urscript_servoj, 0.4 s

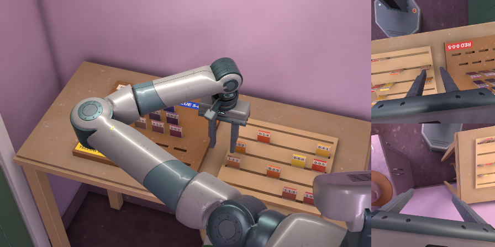R joints 103 11 -85 70 -81 102 -120, 681 -21 241, 0 0 -100, 0 100 0, 128. L joints -39 91 47 128 95 -96 55, 393 488 116, 0 1 -100, -29 96 1, 46. Torso joints 634. Base. Camera -500 -86 1316, 54 43 -72, 59 -81 -3
servoj([1.7986, 0.1965, -1.4771, 1.2173, -1.4073, 1.7756, -2.0931]) # right
rq_move(0) # right
servoj([-0.6848, 1.5936, 0.8214, 2.2284, 1.6589, -1.6772, 0.9677]) # left
rq_move(163) # left
set_torso([0.634])
set_base([0.000, 0.000, 0.0000])

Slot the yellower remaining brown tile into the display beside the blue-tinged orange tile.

servoj([1.7987, 0.1964, -1.4770, 1.2190, -1.4071, 1.7752, -2.0914]) # right
servoj([-0.8001, 1.6636, 0.8643, 2.2663, 1.6591, -1.5757, 1.0560]) # left
set_base([0.000, 0.000, 0.0001])
